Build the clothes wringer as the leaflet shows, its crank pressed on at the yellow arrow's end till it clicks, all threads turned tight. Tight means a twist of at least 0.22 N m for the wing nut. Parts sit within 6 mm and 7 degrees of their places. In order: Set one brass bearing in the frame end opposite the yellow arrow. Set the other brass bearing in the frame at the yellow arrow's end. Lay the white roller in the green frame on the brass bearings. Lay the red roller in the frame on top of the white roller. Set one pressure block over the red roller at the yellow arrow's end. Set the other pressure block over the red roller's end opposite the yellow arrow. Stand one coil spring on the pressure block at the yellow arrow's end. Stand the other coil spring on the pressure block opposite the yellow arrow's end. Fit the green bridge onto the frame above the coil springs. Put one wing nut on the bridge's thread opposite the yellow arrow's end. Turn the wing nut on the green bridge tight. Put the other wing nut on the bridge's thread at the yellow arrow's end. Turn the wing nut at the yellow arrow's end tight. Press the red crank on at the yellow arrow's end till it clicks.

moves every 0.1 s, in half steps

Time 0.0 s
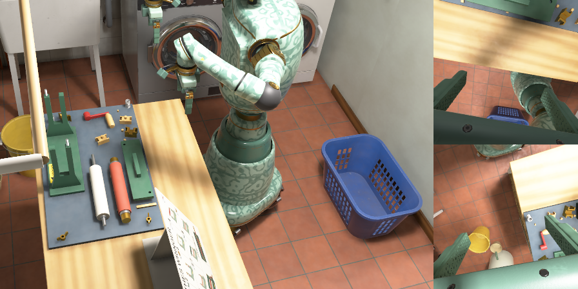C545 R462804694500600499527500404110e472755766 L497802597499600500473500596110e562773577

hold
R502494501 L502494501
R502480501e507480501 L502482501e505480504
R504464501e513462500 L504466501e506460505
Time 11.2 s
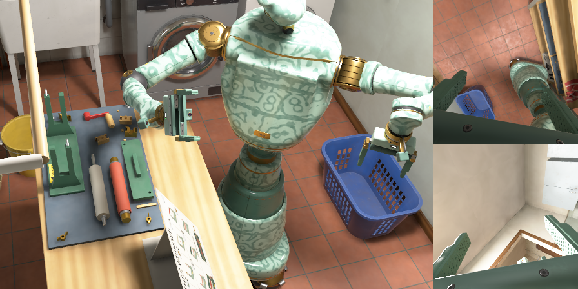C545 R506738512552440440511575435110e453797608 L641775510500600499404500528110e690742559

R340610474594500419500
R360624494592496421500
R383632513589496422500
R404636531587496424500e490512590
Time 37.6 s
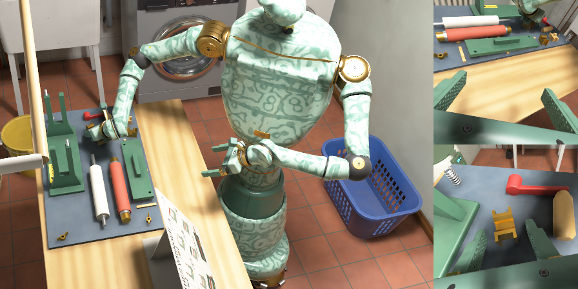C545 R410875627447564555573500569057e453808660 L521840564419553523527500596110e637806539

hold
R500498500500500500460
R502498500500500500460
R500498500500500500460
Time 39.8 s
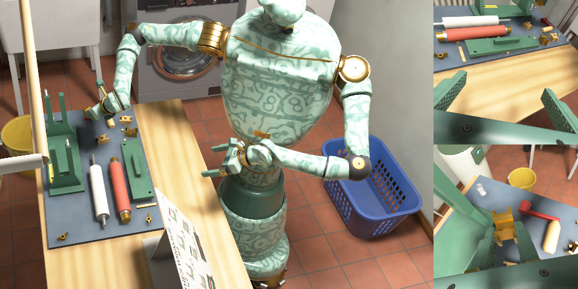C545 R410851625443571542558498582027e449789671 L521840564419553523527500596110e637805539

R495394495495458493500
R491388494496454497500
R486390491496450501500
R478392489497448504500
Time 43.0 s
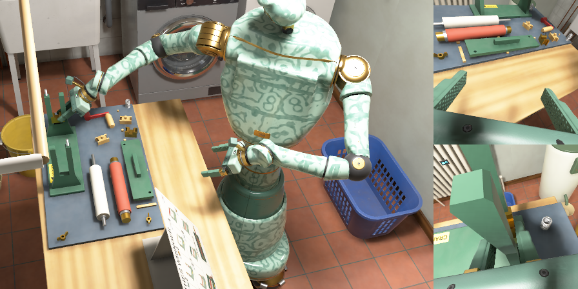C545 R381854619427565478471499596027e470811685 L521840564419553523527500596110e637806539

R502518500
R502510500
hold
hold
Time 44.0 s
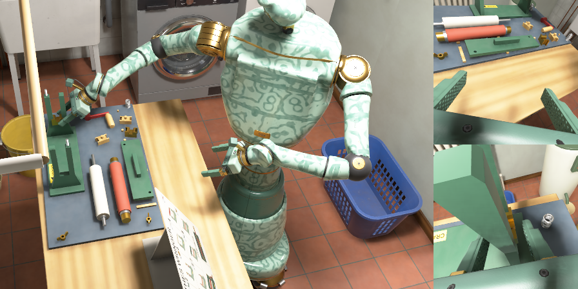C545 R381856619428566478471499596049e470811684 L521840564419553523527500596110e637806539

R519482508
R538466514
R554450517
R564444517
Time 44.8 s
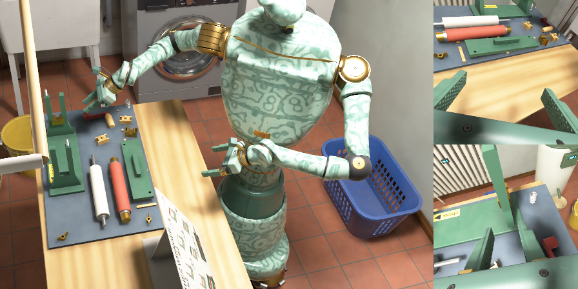C545 R407845625427565482475499597036e485812696 L521840564419553523527500596110e637805539

R600536508498518500500
R601540506498518500500e588552491
R601542506500518500500
R601542506500518500500
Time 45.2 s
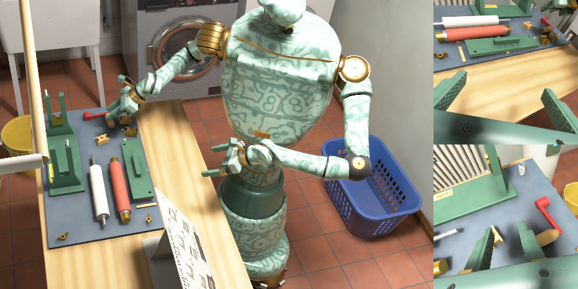C545 R428853627425565492488499599036e503822695 L521840564419553523527500596110e637806539

R596542507500518502500
R591538506498518502500
R575530505498514502500
R556522503500510500500
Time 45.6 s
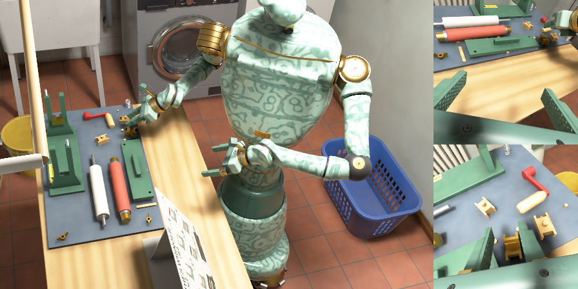C545 R444860628423564499499500600036e521827692 L521840564419553523527500596110e637806539

R530514502
R510506500
hold
hold
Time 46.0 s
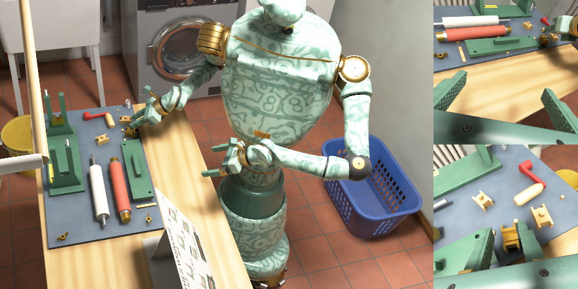C545 R447862628424564501501500600036e524827691 L521840564419553523527500596110e637806539

R502520500
R502540500500502500500
R502550502
R502548500
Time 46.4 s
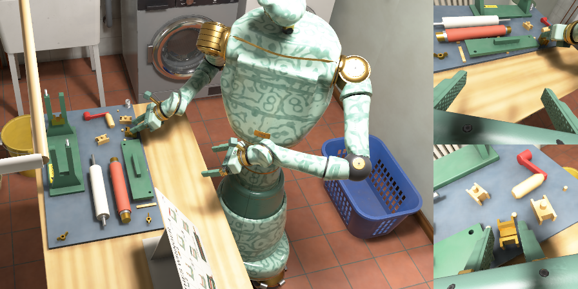C545 R448868628423564502502500600036e524828691 L521840564419553523527500596110e637806539

R502542500
R500532500
R500518502
hold
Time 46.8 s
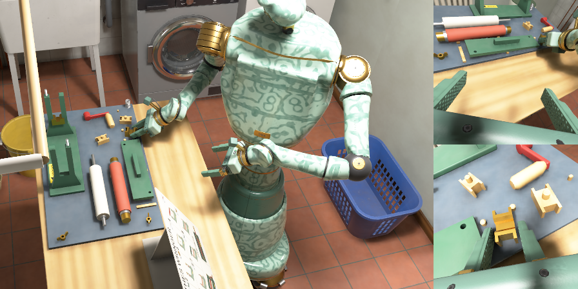C545 R448876628424564501502500600036e524828690 L521840564419553523527500596110e637806539

hold
R502498500498500500464
hold
R500500500500500500500
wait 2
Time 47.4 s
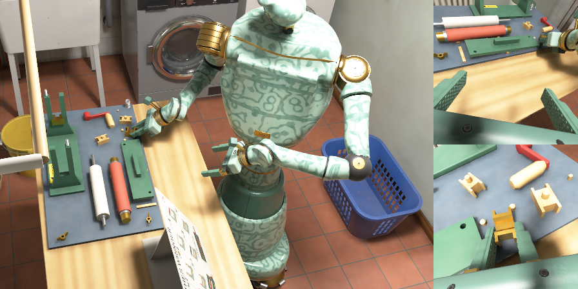C545 R448875628424564501502500600027e524828691 L521840564419553523527500596110e637806539

hold
R500474500
R498446498
R492426488500498500500
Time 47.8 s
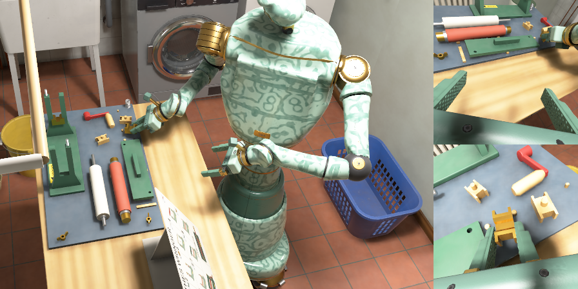C545 R448869628424565501501500600027e524827691 L521840564419553523527500596110e637806539

R482418476
R470416455500494500500
R459418439500492500500
R453420431500492500500
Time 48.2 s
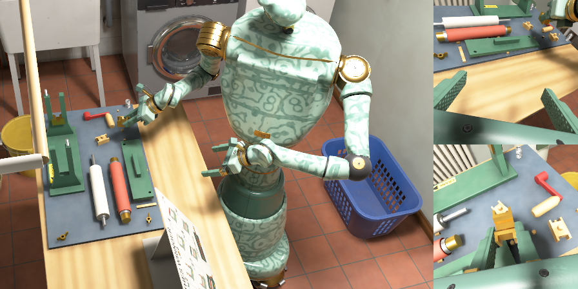C545 R441852618424565498497500600027e518834683 L521840564419553523527500596110e637806539

R451420429500492502500
R453420429500492502500
R453422429500492502500
R453422429500490500500
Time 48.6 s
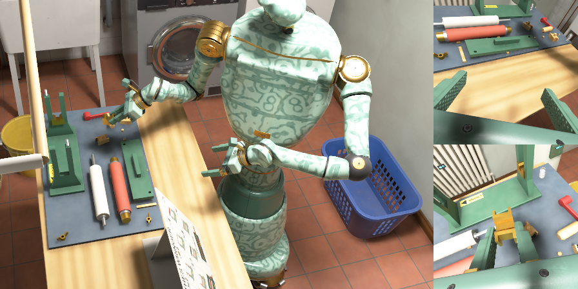C545 R431836603425565493491500600027e504842661 L521840564419553523527500596110e637806539

R453420429500490502500
R453422429500492502500
R454424427500492502500
R450428423500490502500
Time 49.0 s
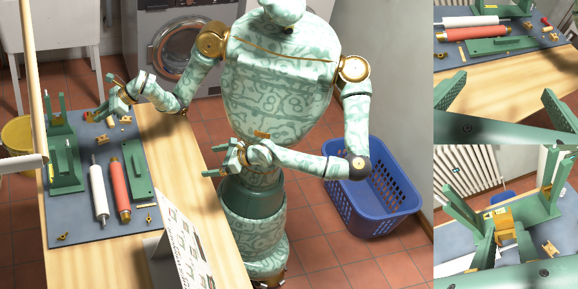C545 R421820588425565488484500599027e490841636 L521840564419553523527500596110e637806539

R449434420500490502500
R446446415498490502500
R442460413498488502500
R443484411500488502500
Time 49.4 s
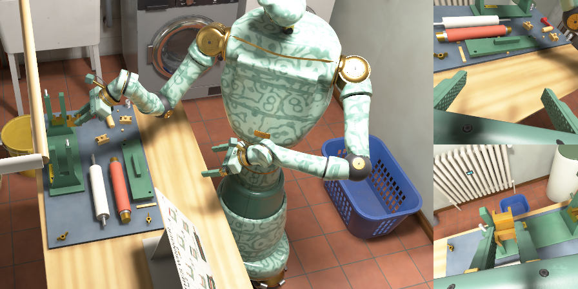C545 R408810570426565483477500597027e476831620 L521840564419553523527500596110e637806539

R444504413500488502500e452458486
R455522430497490504500
R469526451497492504500
R486520477
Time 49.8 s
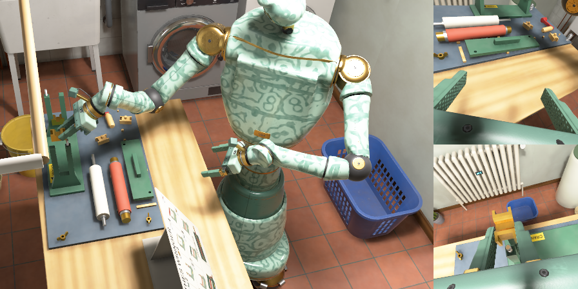C545 R399814557426564479472499596027e468824619 L521840564419553523527500596110e637806539

hold
hold
hold
hold
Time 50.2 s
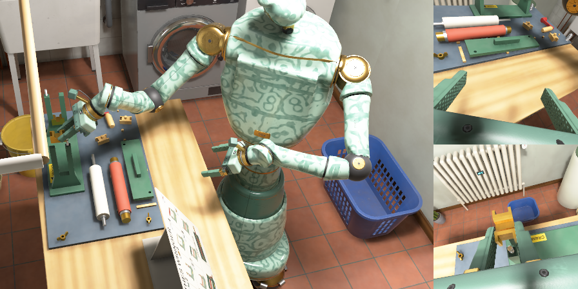C545 R400815557426564478471500596027e468824620 L521840564419553523527500596110e637805539

R502516500500500498500
R504532501501500496500
R504534501501500496500
R502528500
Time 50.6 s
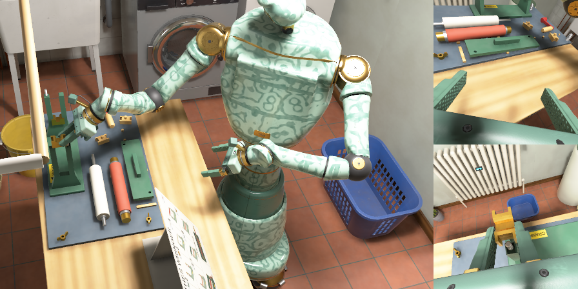C545 R400820557428566479471500596027e469825621 L521840564419553523527500596110e637805539

R502524500
R502526502
R502530502
R500538500
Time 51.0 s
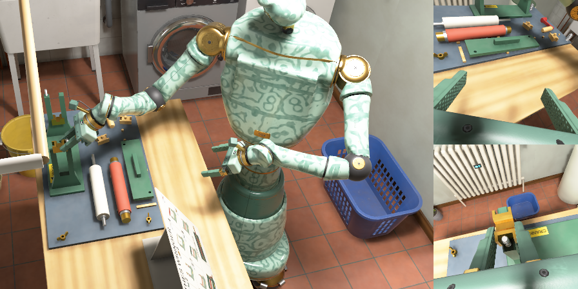C545 R400827557428566479472500596027e469826624 L521840564419553523527500596110e637805539

R500554500
R502570500
R500580500
R502580500
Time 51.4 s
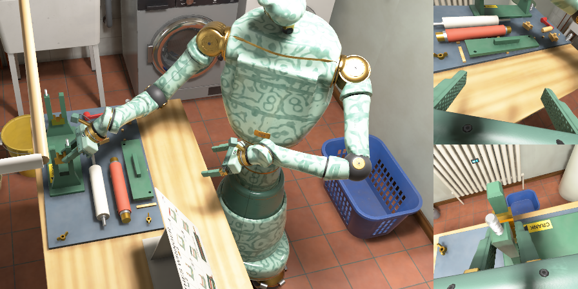C545 R400841557428566479472500596027e470828630 L521840564419553523527500596110e637805539

R500570502e511512517
R500562500
R502542502
R502528500
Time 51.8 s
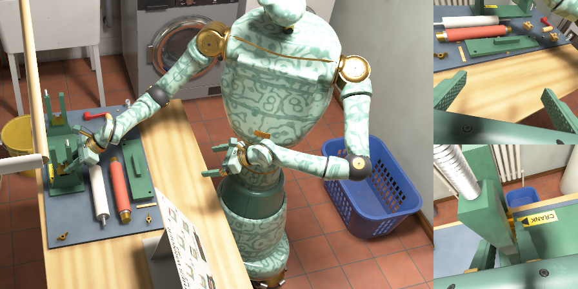C545 R400853557428566479472500596027e472830632 L521840564419553523527500596110e637806539

R502522500
R502518500
R500510502
hold
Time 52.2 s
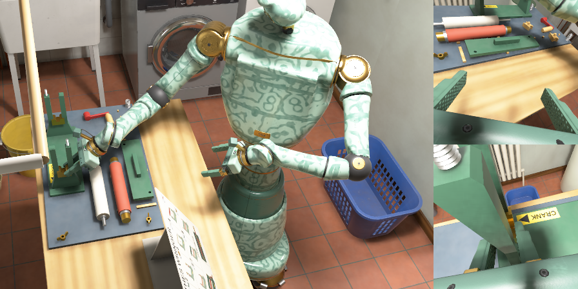C545 R400856557428566478471500596027e472831633 L521840564419553523527500596110e637806539

hold
R502502500502500500522
hold
R500500500500500498500
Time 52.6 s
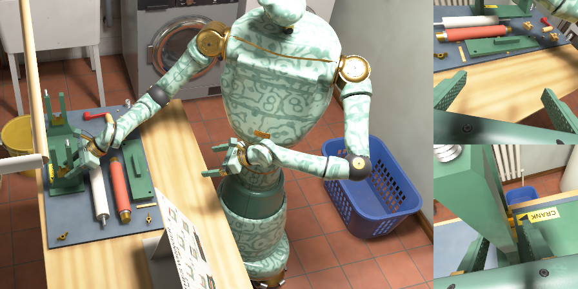C545 R400857557428566479471499596049e472831633 L521840564419553523527500596110e637806539

hold
hold
hold
R521482506
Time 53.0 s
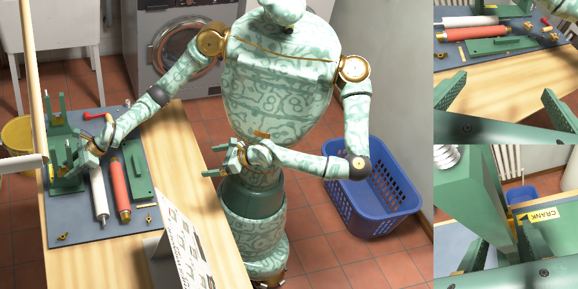C545 R400856557428566479471500596049e472830633 L521840564419553523527500596110e637806539

R542462513
R559446520
R565440519496504497506
R561454510488518481500
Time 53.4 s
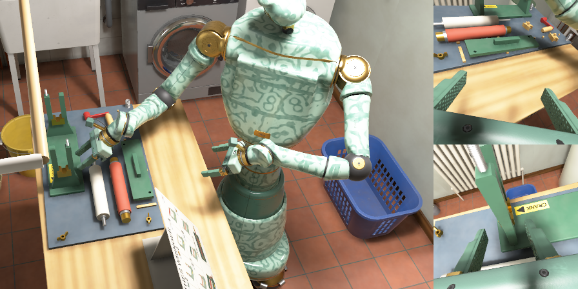C545 R412846561429567479473502596055e478834635 L521840564419553523527500596110e637806539

R551476500477534465500
R537494489470548455500
R528506485471554453500
R522512482475558454500
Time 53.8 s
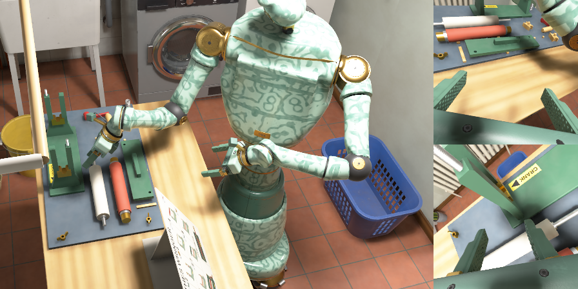C545 R419845559443581483505523597055e489836618 L521840564419553523527500596110e637806539

R520514482477558454500
R520514482481560455500
R518514483486562458500
R518514481490564459500
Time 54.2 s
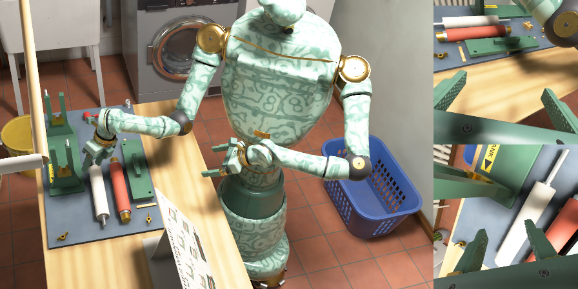C545 R423848555469595491558526577055e495829598 L521840564419553523527500596110e637806539

R518514483494566460500
R518512483497566463500
R518510483501564465500
R515508485504552472500
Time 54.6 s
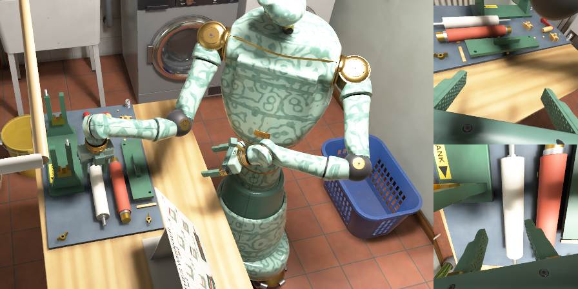C545 R426851551490600497588510546055e494816584 L521840564419553523527500596110e637806539

R510506490504540478500
R505502497502522488500
R502500500
hold
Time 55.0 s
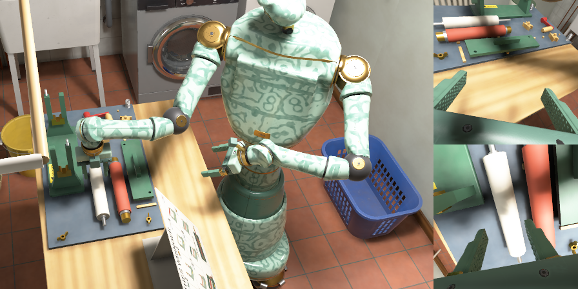C545 R428852550501600500596499529055e491810581 L521840564419553523527500596110e637806539

hold
R502524500
R502552500
R504572503
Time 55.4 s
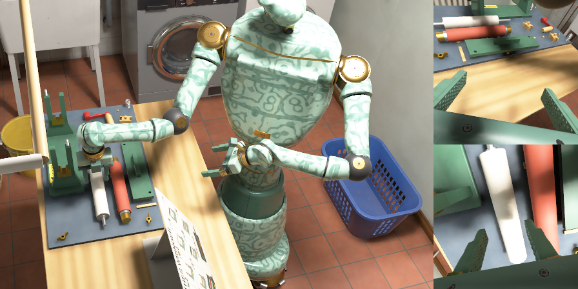C545 R428859550500600500596500529055e491813583 L521840564419553523527500596110e637806539

R504578503
R504572503
R502560502
R502546500
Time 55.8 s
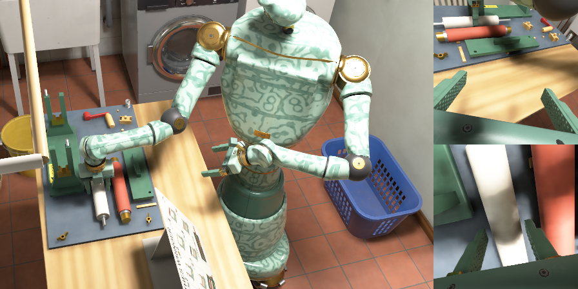C545 R429873550501600501596499529055e490818589 L521840564419553523527500596110e637806539

R502536500
R500518500
hold
hold
R500498500500500502460
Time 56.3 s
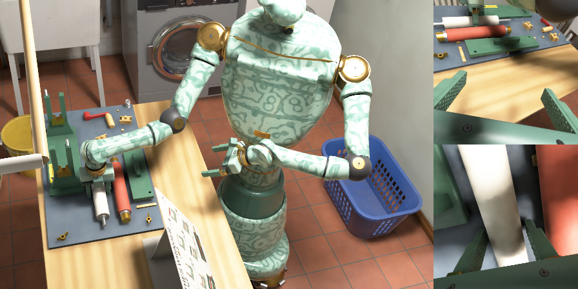C545 R429877550500600500596500529055e489820590 L521840564419553523527500596110e637806539

R500500500500500502460
R500500502500500500460
R500500502500500500490
R500500502500500500490
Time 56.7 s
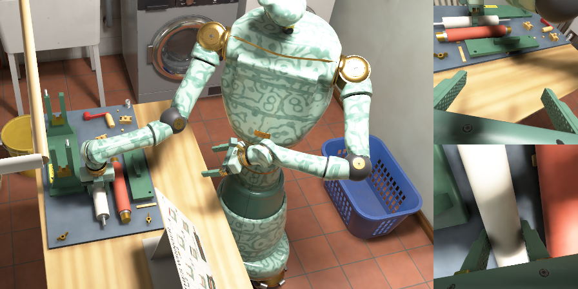C545 R429877550500600500596500529043e489820590 L521840564419553523527500596110e637806539

R500500500500500500490
hold
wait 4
R500474502
R500446500
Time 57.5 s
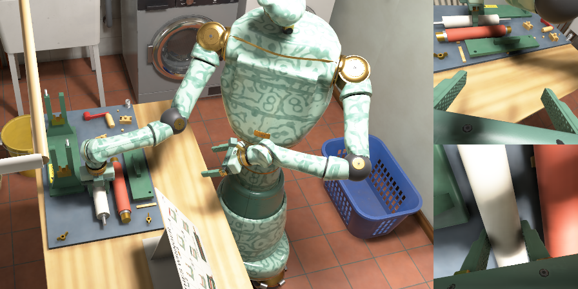C545 R429874550500600500596500529043e489820590 L520840564419553523527500596110e637806539

R502418500
R512404502
R521396506
R531394508
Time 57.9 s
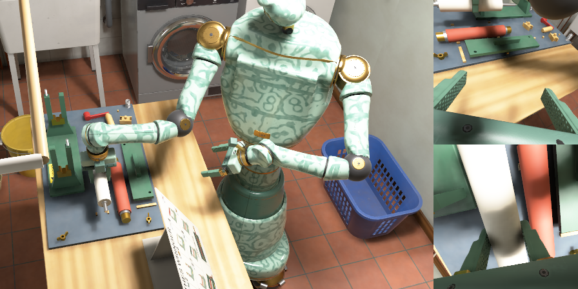C545 R432856551500600500596500529043e495815583 L521840564419553523527500596110e637805539

R540394514500502500500
R543394519500510502500
R527398526497532505500
R504404529494554511500
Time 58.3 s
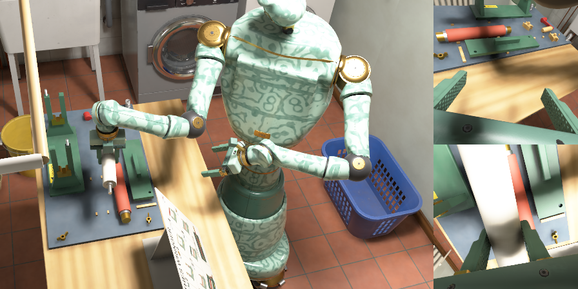C545 R438836555497600498599504514043e505807575 L521840564419553523527500596110e637806539

R481418533491568513500
R471432533491572513500
R463442529487572514500
R461448529485572513500
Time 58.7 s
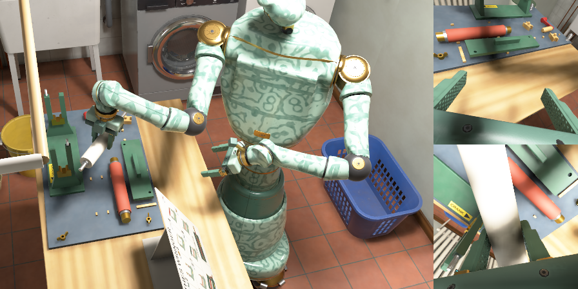C545 R432824561486599495592511463043e505800571 L521840564419553523527500596110e637806539

R461454529483572513500
R459456528481570512500
R458458528479568512500
R456458528478568510500e476484499
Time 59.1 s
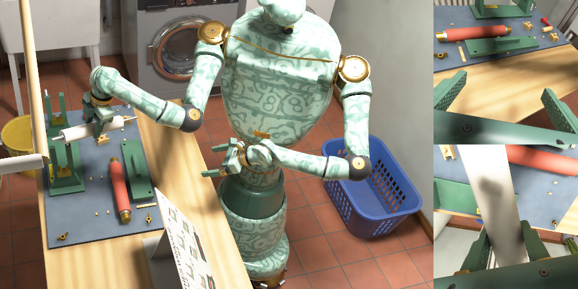C545 R423816567475596492560509421043e502796570 L521840564419553523527500596110e637806539

R456462528476568509500e475486501
R456464526474568509500
R456464526472568509500
R456466526470566508500
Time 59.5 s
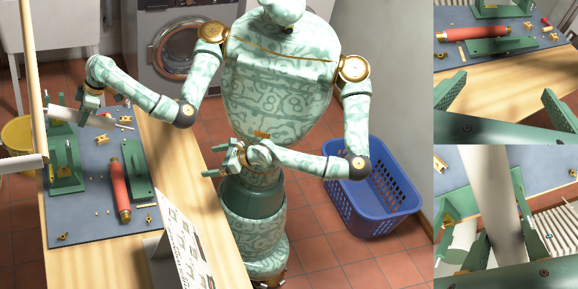C545 R414810572466593489520496402043e497792570 L521840564419553523527500596110e637805539

R456468528468566508500
R456470528466564507500
R456472528464564507500
R456476526462562507500
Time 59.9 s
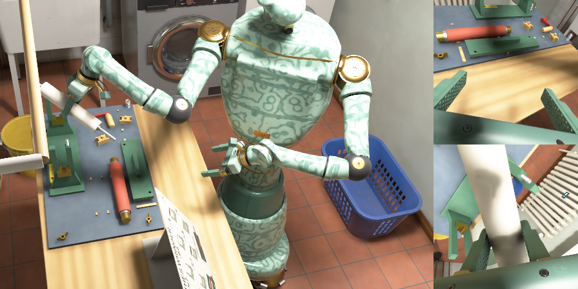C545 R403805578454588486468469411043e493787570 L521840564419553523527500596110e637805539

R456480526462562507500
R456486526460560506500
R458496526456560505500e482498507
R458506526456558505500
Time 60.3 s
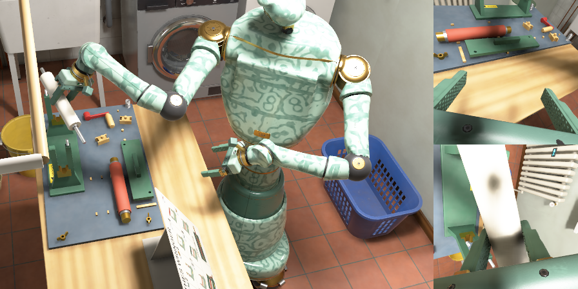C545 R393804584444581483436445446043e489785570 L521840564419553523527500596110e637805539

R460528525458552504500
R467548520465542503500
R481558512477526501500
R493552507489510502500
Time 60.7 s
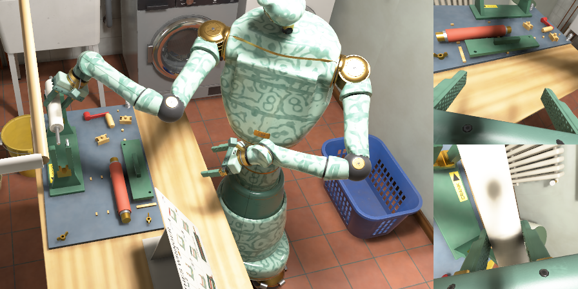C545 R387814587439577482426436478043e487789572 L520840564419553523527500596110e637805539

R502530502498502502500
R504508501
hold
hold
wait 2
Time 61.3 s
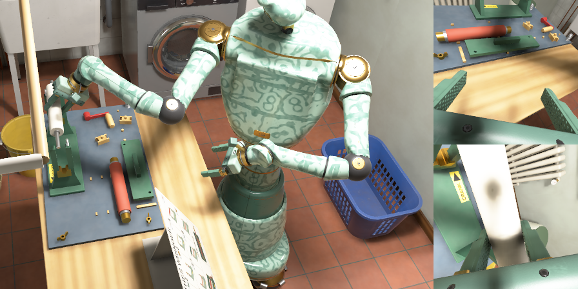C545 R387817587438577482427436478043e487792573 L520840564419553523527500596110e637805539

hold
R504492501
hold
hold
hold
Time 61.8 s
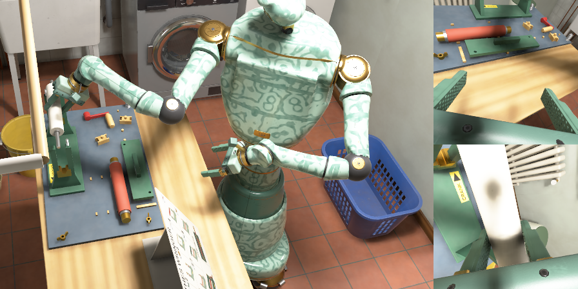C545 R387817587438577482427436478043e487792573 L521840564419553523527500596110e637805539

R504512501498500502500
R504530501
R504542501498498500500
R504546501
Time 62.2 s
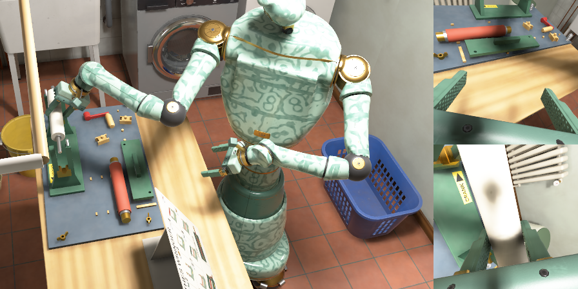C545 R387825587439577480427436478043e488795574 L521840564419553523527500596110e637805539

R502550500
R504556503502500502500
R504562503504500503500
R503568505505500503500e514554523
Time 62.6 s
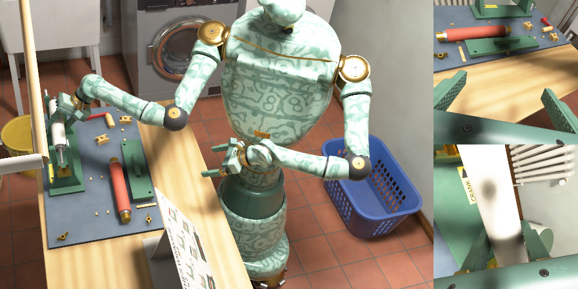C545 R387838587438576482427435477043e490803577 L521840564419553523527500596110e637805539

R501568504505500503500
R501562504505500503500
R504548503
R504532503502500500500
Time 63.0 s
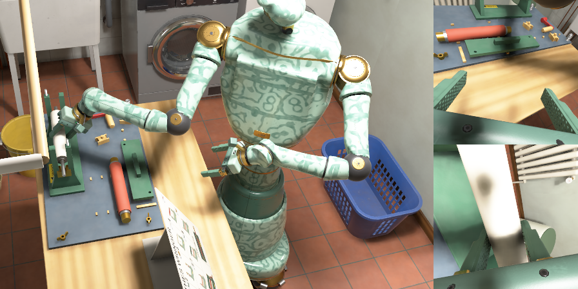C545 R387851588437576484428435475043e493812582 L520840564419553523527500596110e637806539

R504522503
R502516502
R503508496
R506500493
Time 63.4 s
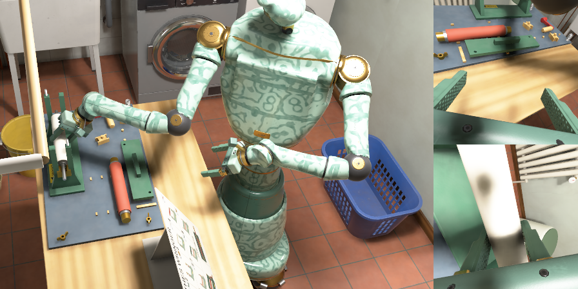C545 R387855587437576484428436474043e493814583 L520840564419553523527500596110e637806539

R506500493496500499500
R504504499494500499500
R502508502492500498500
R502506502492500498500
